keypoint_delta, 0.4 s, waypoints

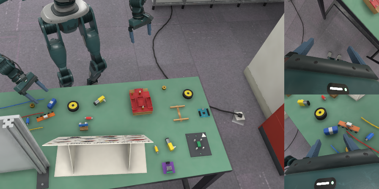R -414 1140 725, 67 68 -29, -39 -1 -92, 73. L 93 1039 1100, 19 95 -25, -80 1 -60, 110. Base. Camera 1194, 8 83 56, 100 -9 0

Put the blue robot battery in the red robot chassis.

R537539485503498500503498500 L500500500
